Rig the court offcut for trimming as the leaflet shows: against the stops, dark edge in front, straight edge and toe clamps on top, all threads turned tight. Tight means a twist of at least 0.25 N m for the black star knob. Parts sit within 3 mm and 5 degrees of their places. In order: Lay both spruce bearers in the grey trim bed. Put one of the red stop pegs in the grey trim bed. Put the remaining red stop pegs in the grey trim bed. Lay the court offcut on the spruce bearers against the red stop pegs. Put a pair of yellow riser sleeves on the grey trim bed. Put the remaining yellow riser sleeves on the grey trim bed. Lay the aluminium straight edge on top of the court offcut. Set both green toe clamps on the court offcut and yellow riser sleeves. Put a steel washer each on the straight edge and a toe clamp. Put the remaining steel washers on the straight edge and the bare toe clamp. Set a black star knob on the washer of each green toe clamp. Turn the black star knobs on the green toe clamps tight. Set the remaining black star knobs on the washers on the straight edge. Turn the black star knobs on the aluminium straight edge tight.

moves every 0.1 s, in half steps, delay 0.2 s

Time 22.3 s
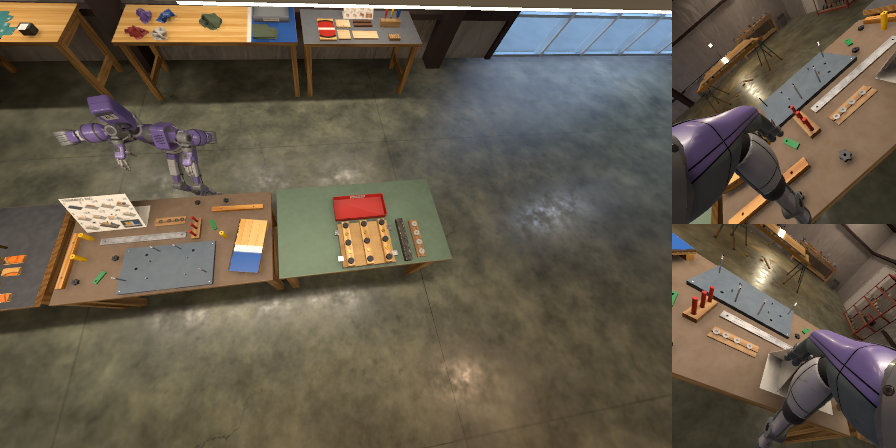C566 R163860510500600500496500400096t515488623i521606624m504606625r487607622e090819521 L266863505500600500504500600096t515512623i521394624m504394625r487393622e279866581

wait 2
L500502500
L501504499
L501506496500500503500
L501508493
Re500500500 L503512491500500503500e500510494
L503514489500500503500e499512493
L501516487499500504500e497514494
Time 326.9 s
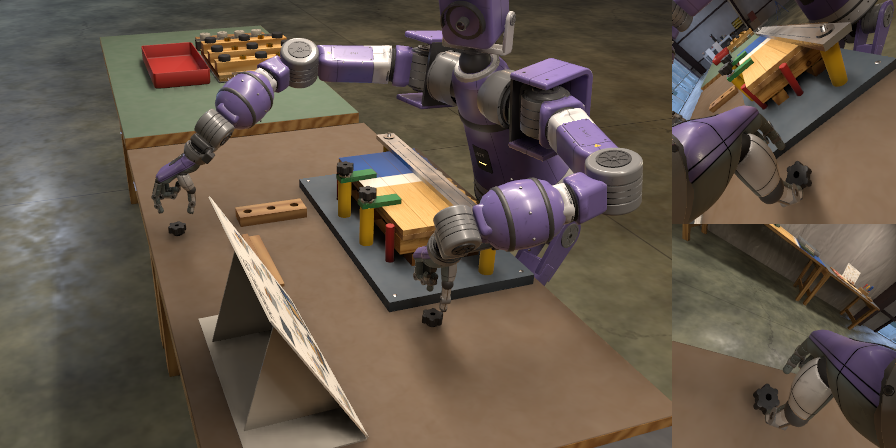C527 R407694643500600499400500503036t515512625i515582626m507544574r490540566e480621696 L550695550501600499524499403036t515489624i515418625m507456574r490460566e621630540

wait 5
R500516500500498500500 L494516499500496500500
R498532501502494499500t500502500i500498500 L492532499501490502500t500498500i500502500
R498542501t500504500i500496500 L494540499t500495500i500504500
R499538498500496500500t500502500i500498500 L497538500501494502500t500498500i500502500
R502534499t500502500i500498500 L499536498t500498500i500502500
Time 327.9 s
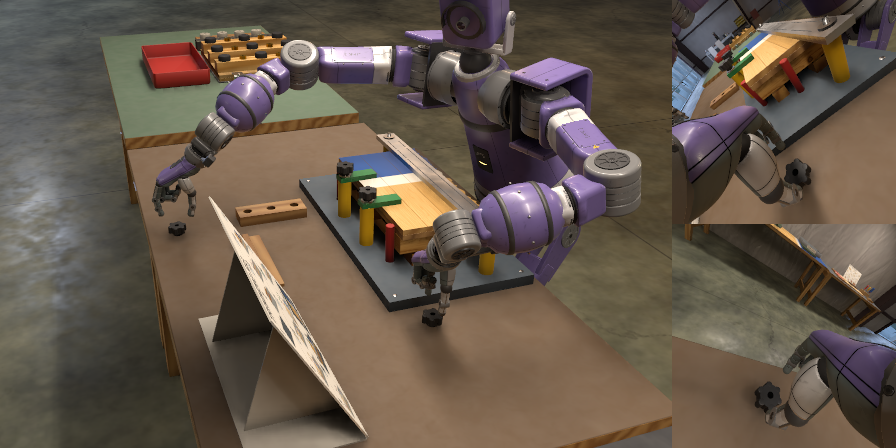C527 R407697643500600500400500501036t515512625i515582626m507544574r490540566e480623696 L549698549500600500527500404036t515488624i515418625m507456574r490460566e620632540

R500530500t500506499i500493499m500500499r500500499 L500530500t500494500i500506500m500500499r500500499
R500520500t500501500i500498500m500500501r500499500 L500518500t500499500i500502500m499500500r499500500
Rr500499500 Lt500494499i501506499m500500499r500500499
Rt500498500i500503500r500500501 L500500500t500502500i500498500m500500501r500500501
Rt500503500i500497500 Lt500499500i500502500
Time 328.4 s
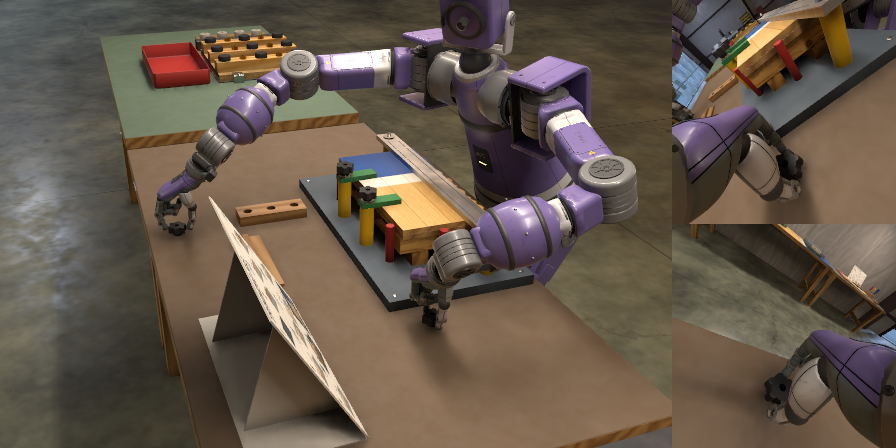C527 R406706643500600500400500499027t515518624i515575625m507544573r490540566e480628694 L548706549500600500529500404027t516482624i515424625m506456574r490460566e619634540

Rt500509500i500491500 Lt499494500i499507500
Rt500512500i500488500 Lt500488500i500511500
Rt500503500i500498500m500500499r500500499 Lt500496500i500503500m500500499r500500499
Rt501507499i501494499m500500498r500500498 Lt501493499i501506499m500500497r500500497
Rt501510497i502490497m500500497r500500497 Lt500492498i501508498
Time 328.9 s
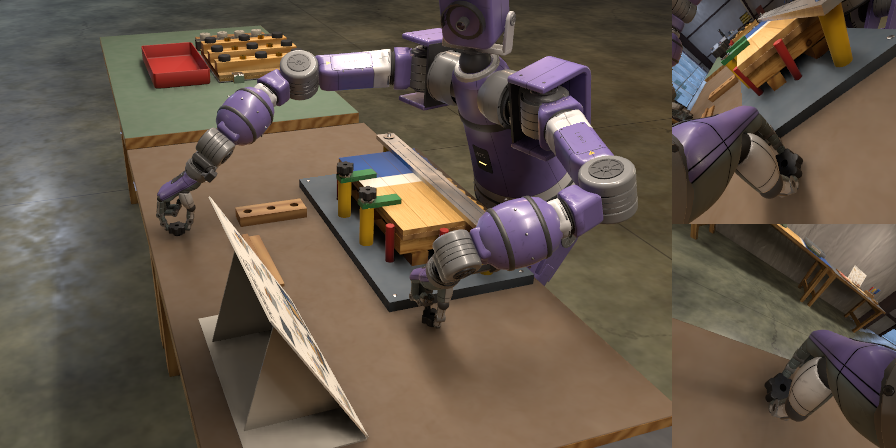C527 R407706643500600500400500499018t515524625i515569626m507544575r490540567e480628694 L548706549500600500529500404018t515476624i515431626m507456574r490460566e619634540

Rt501511497i501489497m500500497r500500497 Lt500490498i501511498m500500497r500500497
Rt501511497i501488497m500500497r500500497 Lt500490498m500500497r500500497
Rm500500497r500500497 Lt501490498m500500497
Rm500500497r500500497 Li501510497m500500497r500500497
Rm500500497r500500497 Lm500500497r500500497
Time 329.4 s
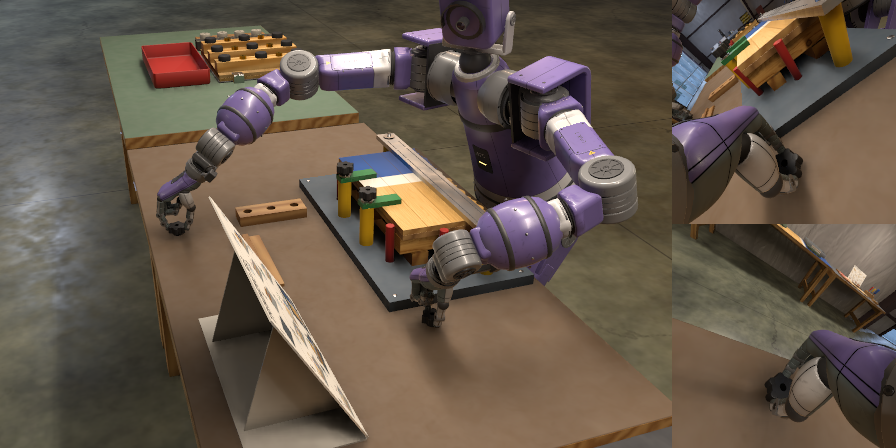C527 R406706643500600500400500499016t515525624i515568625m507544570r490540562e480628694 L548706549500600500529500404016t515475624i515432625m507456570r490460562e619634540

R500496500 L500496500
R503478500t500511498m500500497r500501497 L499476498500498500500t501489498m500500497r500499497
R510456503500498500500 L496454498500490500500m500500497
R534438510500490500500m500500497e502444552 L489436498500472500500
R563430520500480500500r500501499 L482426495500454500500i502510498m500499498r500499499
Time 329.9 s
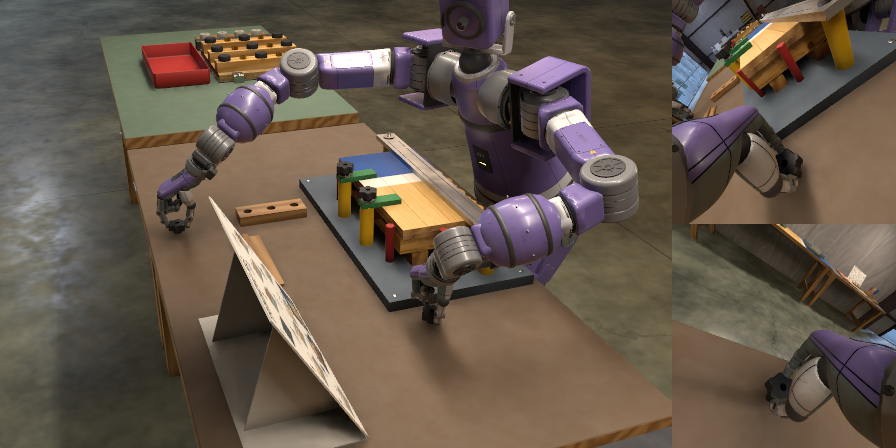C527 R407703643500600500400500499016t515525624i515568625m507544566r490541558e480627695 L548703549500600500531500405016t515475624i515432625m507456566r490459558e620634540

R586428525499474498500e514454607 L480426492500442500500i502511498
R597430530500472497500m500501498r500501499e520474613 L480434492502436499500
R599430530502470499500e531476607 L477438492500434500500e521490505
R601432529500468500500e536476597 L477440492500436500500e532482507
R603432528499468498500 L479440491501436502500e526478506
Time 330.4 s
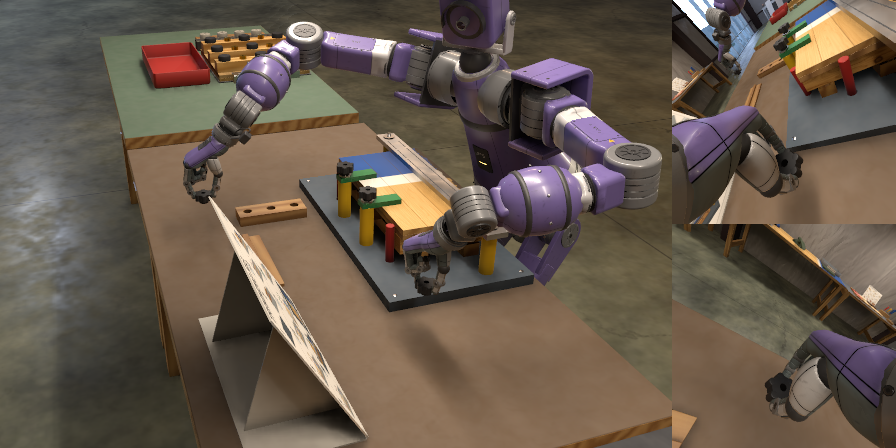C527 R425685649499600500402499480016t515525624i515568625m507544563r490542556e482616716 L543685547500600500570500428017t515475624i515432625m507455563r490458556e628628541

R601434529500468497500 L480438492501436502500e523478506
R596438528502470496500 L480440492500436500500
R589440526500472497500 L479440491500438500500
R570454519500478497500 L481450491500444500500
R549468514502484499500 L485458493500454500500
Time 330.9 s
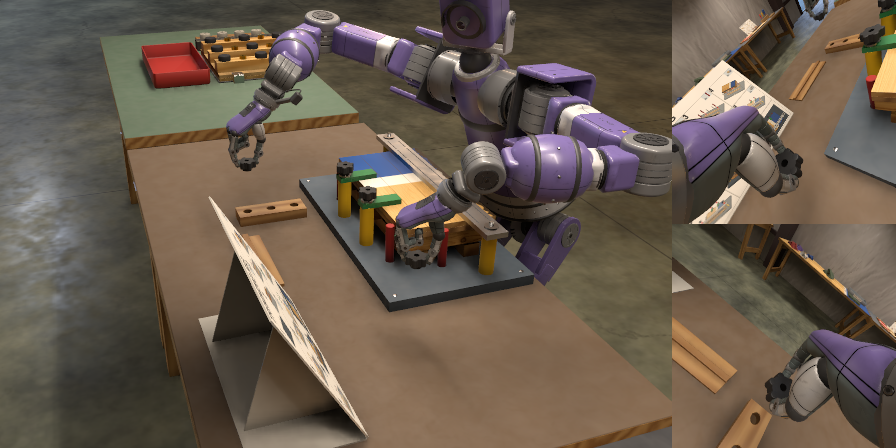C527 R451667656499600500411499454017t515525624i515568625m507545562r490542556e493612739 L538669545500600500598500478017t515475624i515432625m507455563r490458556e634624543

R526484509 L492476496500472500500
R510494503
hold
L500500500
hold
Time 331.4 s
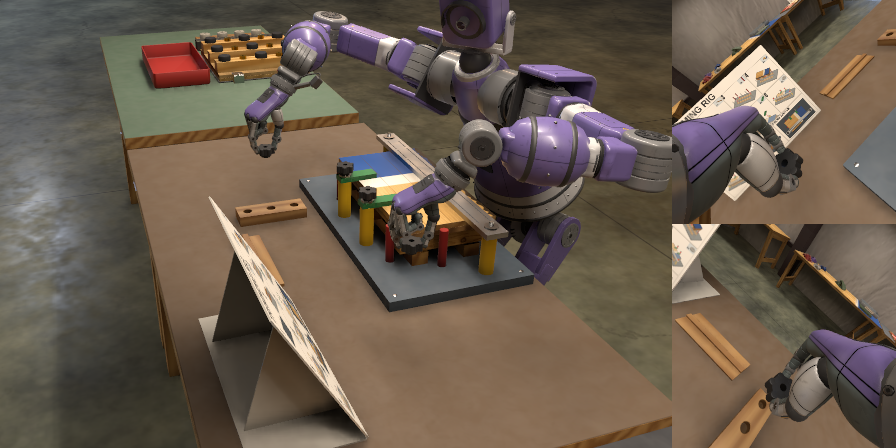C527 R460662659500600501416500446017t515525624i515568625m507545562r490542556e498614747 L535662544500600500600500505017t515475624i515432625m507455563r490458556e634622543

B494501497
B484502493
B472504487
B461506482
B451508477
B443509474
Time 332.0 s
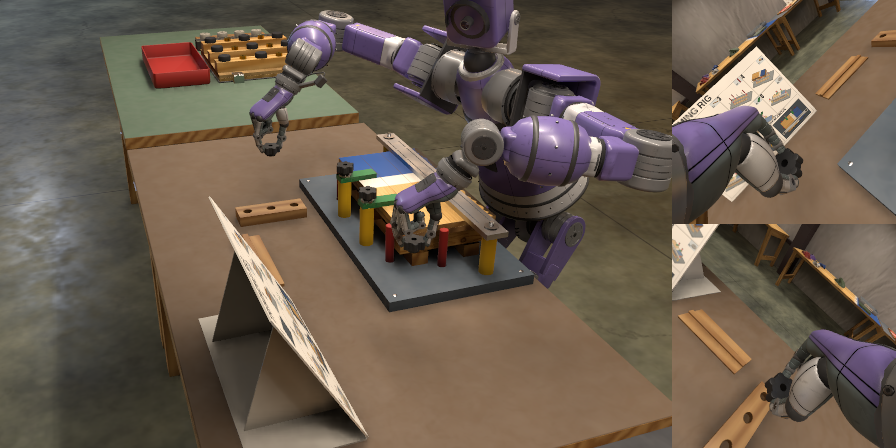C527 R465662664500600501415501447017t515525624i515568625m507545562r490542556e504614751 L538662547500600500600500503017t515475624i515432625m507455563r490458556e636622544

B438509472
B433510469
B432511468
B433511469
B435511470
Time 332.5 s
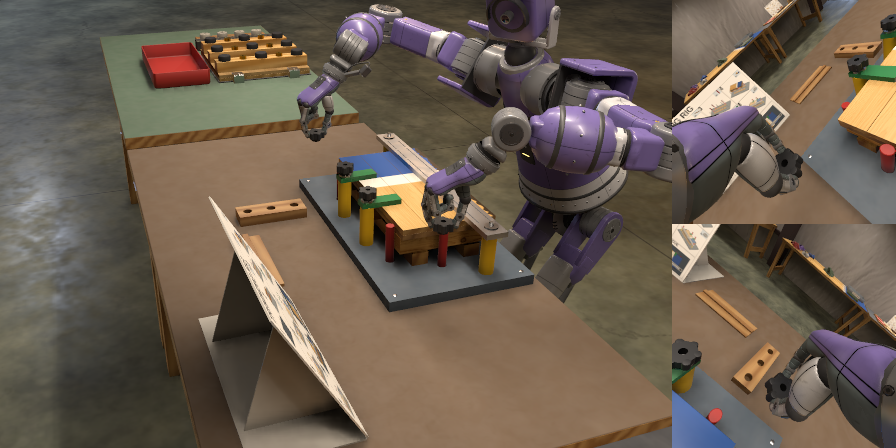C527 R493662689500600501410500456017t515525624i515568625m507545562r490542556e541614772 L555662566500600500600500494017t515475624i515432625m507455563r490458556e652622553

B442509473
B448508476
B455507479
B465505483
L499500498 B477503489
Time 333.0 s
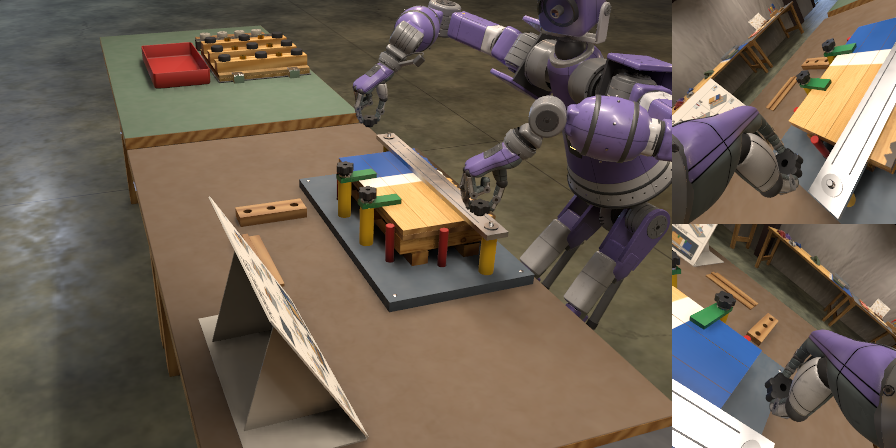C527 R527662713500600500406500465017t515525624i515568625m507545562r490542556e582614790 L575662584500600500599500483017t515475624i515432625m507455563r490458556e670622561

B490501495
hold
hold
hold
Lt502489497r500499499
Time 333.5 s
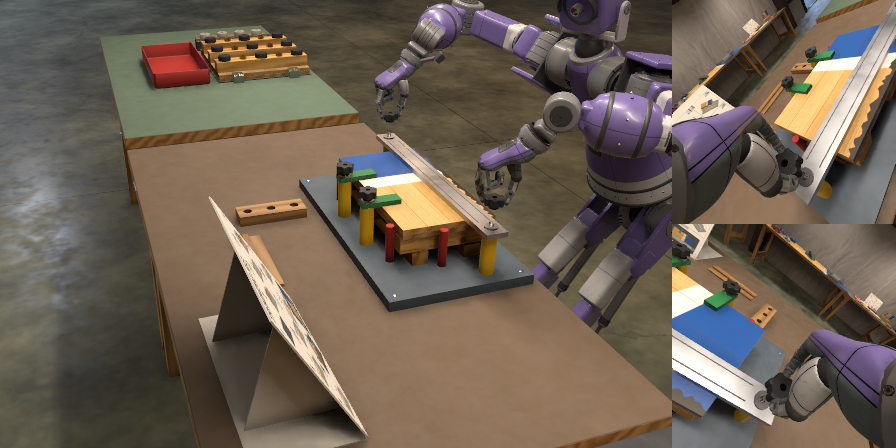C527 R538662720500600500405500469017t515525624i515568625m507545562r490542556e597614795 L582662589500600500598500480017t515475624i515432625m507455563r490458556e676622563

hold
hold
hold
R503502500 L503502500
Rt502512498r500501500 L504504502
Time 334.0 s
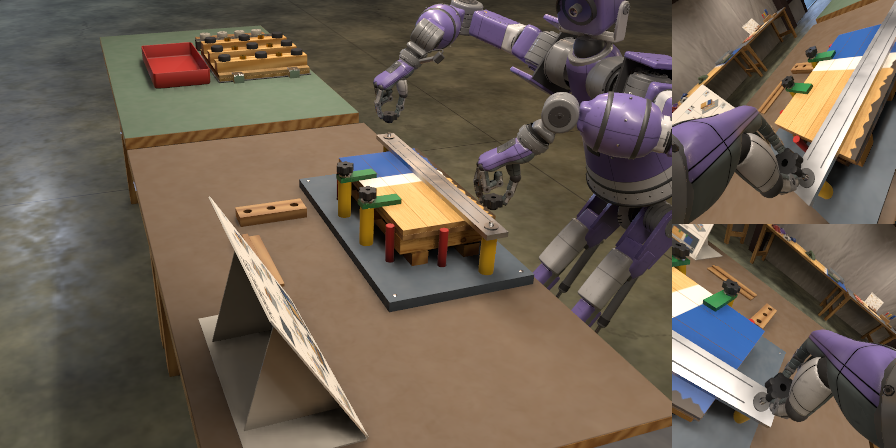C527 R538662720500600501405500469017t515525624i515568625m507545562r490542556e596614795 L582662589500600500598500480017t516475624i515432625m507455563r490457555e676622563

R503502500
hold
hold
hold
R500514500 L502514499
